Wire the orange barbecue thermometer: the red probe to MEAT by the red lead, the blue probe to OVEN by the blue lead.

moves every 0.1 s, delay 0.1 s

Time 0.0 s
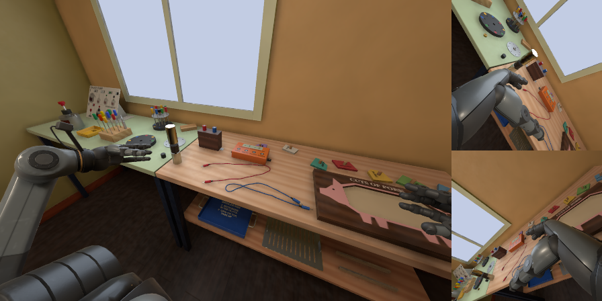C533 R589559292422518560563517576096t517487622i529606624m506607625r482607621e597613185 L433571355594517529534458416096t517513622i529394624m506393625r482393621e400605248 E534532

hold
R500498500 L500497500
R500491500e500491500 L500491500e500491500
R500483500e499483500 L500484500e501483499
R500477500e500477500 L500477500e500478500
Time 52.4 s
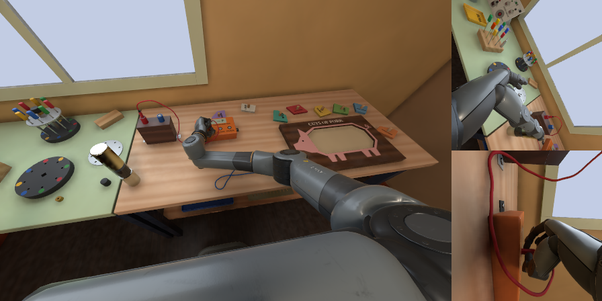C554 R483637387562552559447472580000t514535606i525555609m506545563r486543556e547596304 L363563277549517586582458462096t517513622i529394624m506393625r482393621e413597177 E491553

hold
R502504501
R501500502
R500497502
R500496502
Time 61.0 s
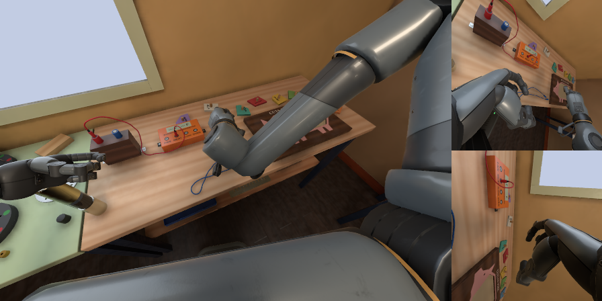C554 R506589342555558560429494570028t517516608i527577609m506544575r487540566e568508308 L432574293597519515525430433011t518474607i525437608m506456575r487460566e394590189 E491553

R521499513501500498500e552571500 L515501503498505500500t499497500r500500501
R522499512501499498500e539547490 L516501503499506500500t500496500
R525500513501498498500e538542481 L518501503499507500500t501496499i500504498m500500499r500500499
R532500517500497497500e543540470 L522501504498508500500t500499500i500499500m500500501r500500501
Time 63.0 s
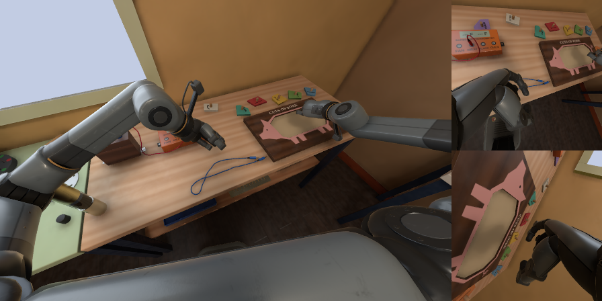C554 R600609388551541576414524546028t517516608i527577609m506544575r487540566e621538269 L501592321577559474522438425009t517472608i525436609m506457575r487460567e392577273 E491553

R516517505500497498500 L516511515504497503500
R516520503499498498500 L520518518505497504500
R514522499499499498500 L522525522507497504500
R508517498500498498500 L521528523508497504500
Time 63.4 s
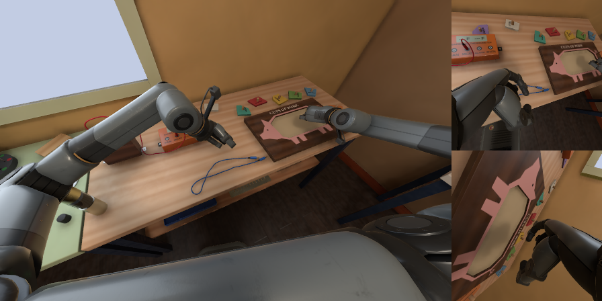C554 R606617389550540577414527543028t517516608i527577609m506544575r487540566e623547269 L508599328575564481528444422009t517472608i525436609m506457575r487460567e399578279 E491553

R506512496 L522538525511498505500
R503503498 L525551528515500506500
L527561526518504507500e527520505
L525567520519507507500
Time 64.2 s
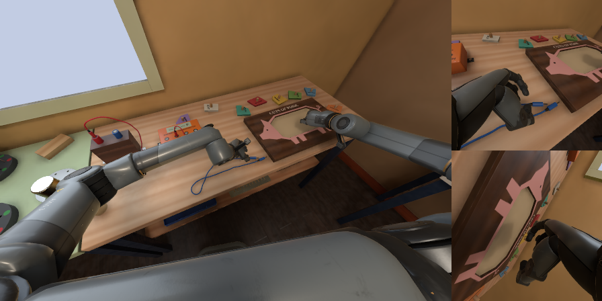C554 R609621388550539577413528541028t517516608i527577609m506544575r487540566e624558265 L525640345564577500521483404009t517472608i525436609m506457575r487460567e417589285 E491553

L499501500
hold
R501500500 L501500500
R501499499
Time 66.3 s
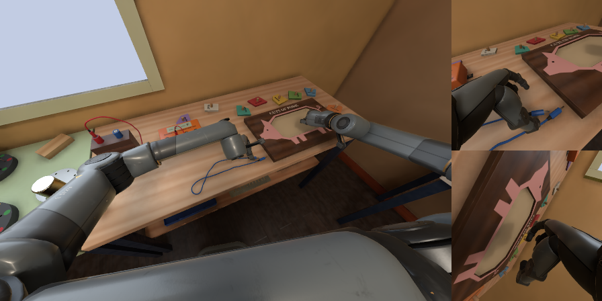C554 R609621389550539577413528541028t517516608i527577609m506544575r487540566e624558265 L530641352543590505520495402046t517496622i527411624m506457575r487460567e430584293 E491553

L501510503502501506500e512492506
L499510500e505496503
R498500500 L498509498
L499506496
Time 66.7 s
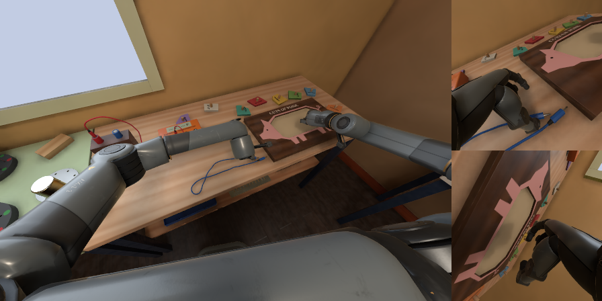C554 R609621389550539577413528541028t517516608i527577609m506544575r487540566e624558265 L531645355533594507519501402046t517496622i527411624m506457575r487460567e436581296 E491553

L499503490
R501499500 L500501484
L500500484
L500500488
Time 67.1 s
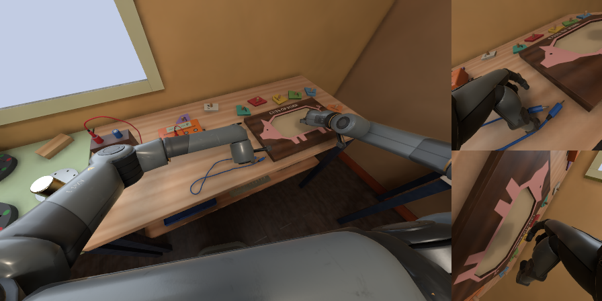C554 R609621389550539577413528541028t517516608i527577609m506544575r487540566e624558265 L530647350533594508519501402046t517496622i527411624m506457575r487460567e435581295 E491553

hold
hold
hold
hold
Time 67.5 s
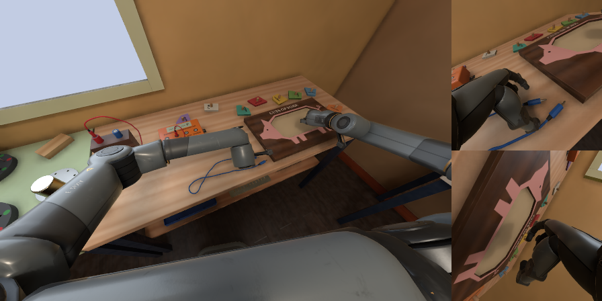C554 R609621389550539577413528541028t517516608i527577609m506544575r487540566e624558265 L530647348533594508519501402046t517496622i527411624m506457575r487460567e434581295 E491553

L501500500498500500500t500497496i500505494
L503500500496500500500t500491489i499510487
L504501500496500500500t500489486i499511487
L503503501496500500500t500490490i499510492
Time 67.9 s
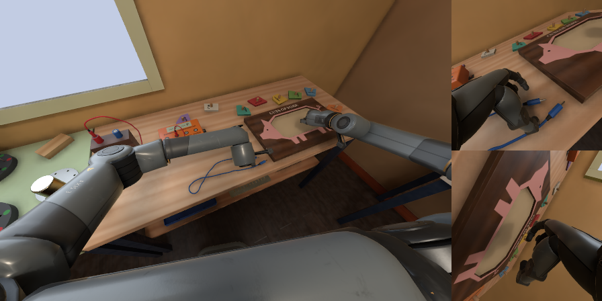C554 R609621389550539577413528541028t517516608i527577609m506544575r487540566e624558265 L531647348533594506519499402041t517494620i527415620m506457575r487460567e435581295 E491553

L503503501496500500500t500490495i499510497
L502503501497500500500t500490498i499510499
L501503500t500489499i500506499
L500503500i500505500
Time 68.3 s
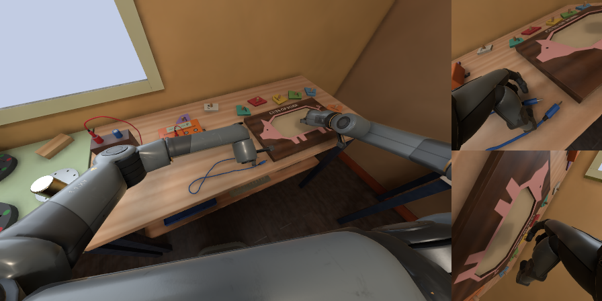C554 R609621389550539577413528541028t517516608i527577609m506544575r487540566e624558265 L532648348533594500519493402018t517478608i526431609m506457575r487460567e437582296 E491553

L500504499t500502500i500503499m500500499r500500499
L500505499t500506500i500502500
L500506500t500501500
L500506500t500497500e503498501
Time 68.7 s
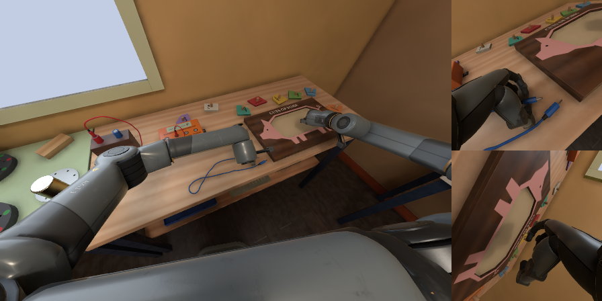C554 R609621389550539577413528541028t517516608i527577609m506544575r487540566e624558265 L532650348533594499519493402013t517475608i526436608m506457575r487460566e437582295 E491553

L500504500t500496500
Lt500498499i500503499
Lt500495498i499506498m500500497r500500497
Lt500494498i499507498
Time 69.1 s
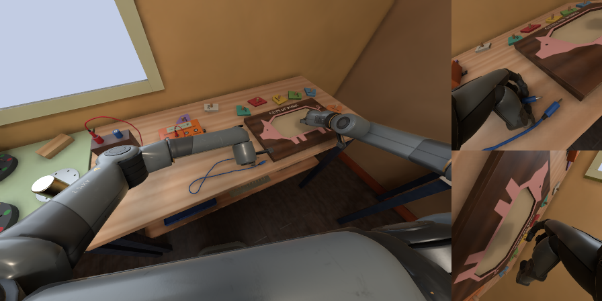C554 R609621389550539577413528541028t517516608i527577609m506544575r487540566e624558265 L532651348533594500519493402010t518473607i525436608m506457575r487460566e438582296 E491553

Lm500500497r500500497
Lm500500497r500500497
Lt500500501i500500501m500500497r500500497
Lt500500501i500501501m500500497r500500497
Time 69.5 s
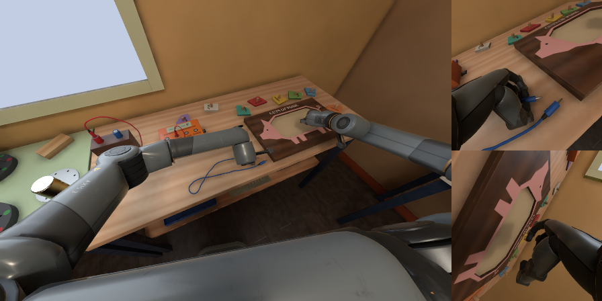C554 R609621389550539577413528541028t517516608i527577609m506544575r487540566e624558265 L532652348533594499519493402002t518468605i525443606m506456571r487460562e438582296 E491553

Lt500499501i500502501m500500497r500499497
Lm500500497
Lt500498500i500503500r500499499
Lt500496500i500504499m500499499r500499499
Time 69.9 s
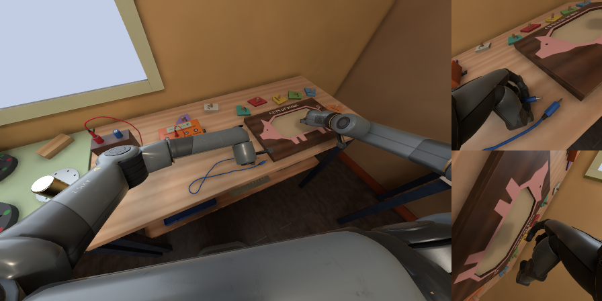C554 R609621389550539577413528541028t517516608i527577609m506544575r487540566e624558265 L532652348533594500519493402001t518468606i525443608m506456567r487459559e438582296 E491553

L500498500t501493498i500507497r500499500
L499494500t501491497i499508496m500499499r500499499
L496490502t501493497i499507496m500499498
L491486505500500501500t501495499i500505498r500499499
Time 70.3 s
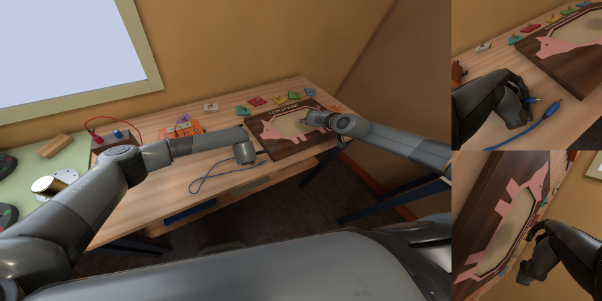C554 R609621389550539577413528541028t517516608i527577609m506544575r487540566e624558265 L532651348533594499519493402000t517466607i525444608m506455565r487458558e438581296 E491553

L480477510501500506500t501496499i499504498
L470469516502501513500r500500499
L464467520503502519500
L462470520503502523500t502494498i500506497
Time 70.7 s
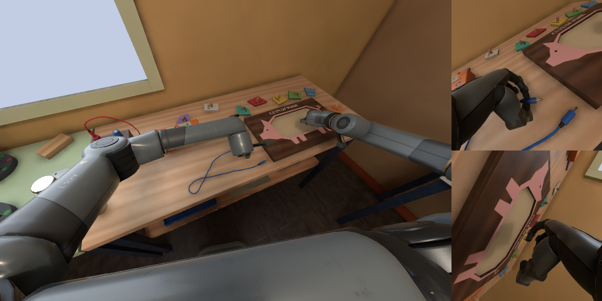C554 R609621389550539577413528541028t517516608i527577609m506544575r487540566e624558265 L524641352524597501519496402001t517467607i525444608m506455564r486457557e433574298 E491553

L462474520503502525500t502493497i499507496
L461476522504502526500t502492497i499508496
L460478522504502526500t502491496i499508495
L459479522504502526500t502492497i499507496e505480504
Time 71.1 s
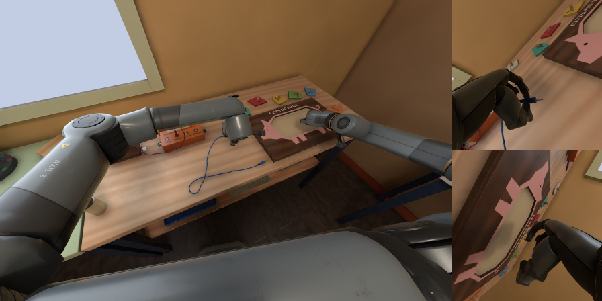C554 R609621389550539577413528541028t517516608i527577609m506544575r487540566e624558265 L506630361489599506516508402000t517466607i525445608m506455564r486457556e433561302 E491553

L458481522504502526500t502491496i499508495
L458482522504502526500t502492497
L458484522504501525500t502496498i500505497m500500499
Re500500499 L457486522504502525500i500504498e508480502
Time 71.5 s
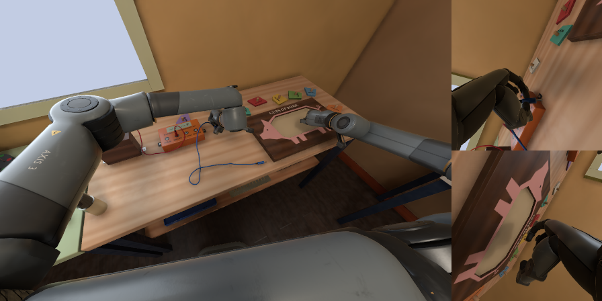C554 R609621389550539577413528541028t517516608i527577609m506544575r487540566e624558265 L487621371452587513508519402000t516466607i525445608m506455564r486457556e435552303 E491553

L456488522504502526500e510481502
L458491522504502525500t502495498e513484501
L466498518503502520500t502494498i500506497e516490502
L476502512503501515500t502495498i500505497e517494501
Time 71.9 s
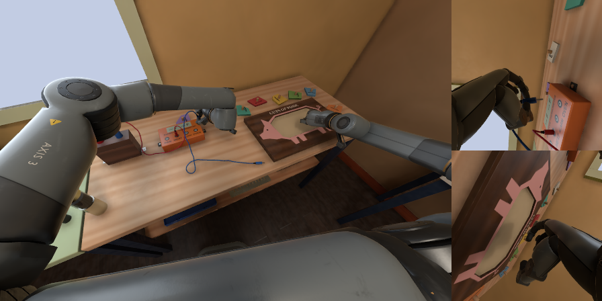C554 R609621389550539577413528541028t517516608i527577609m506544575r487540566e624558265 L467615381424562519497526404001t517467607i525445608m506455563r486457556e438545304 E491553

L488503506502501509500t502494498
Lt501495498
L500499500500500500500
L500500499
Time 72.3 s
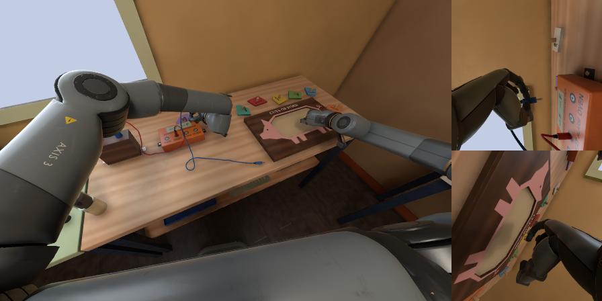C554 R609621389550539577413528541028t517516608i527577609m506544575r487540566e624558265 L460615385416549522491528404001t517467607i525445608m506455563r486457556e443543304 E491553

hold
hold
hold
L499501499
hold
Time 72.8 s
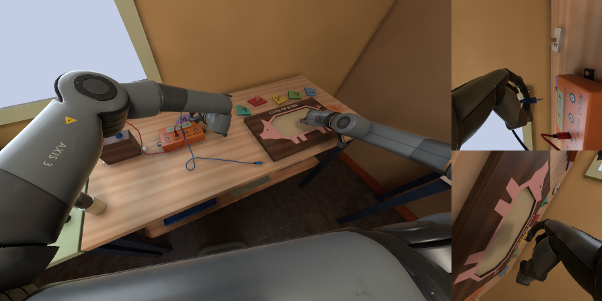C554 R609621389550539577413528541028t517516608i527577609m506544575r487540566e624558265 L460615385416550522492528404001t517467607i525445608m506455563r486457556e443543304 E491553

hold
hold
L499510500501500500500
L498521501e509512501
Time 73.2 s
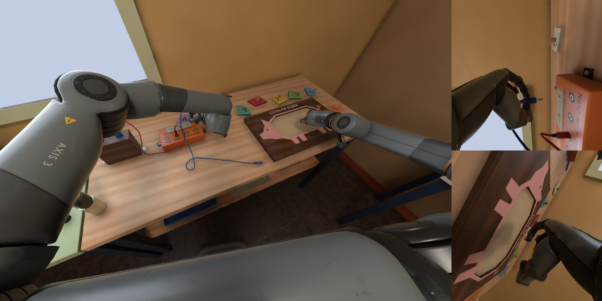C554 R609621389550539577413528541028t517516608i527577609m506544575r487540566e624558265 L460615385416550522492528404001t517467607i525445608m506455563r486457556e443543304 E491553

L498526500501500500500e514512501
L499523500
L499518500
L499513500
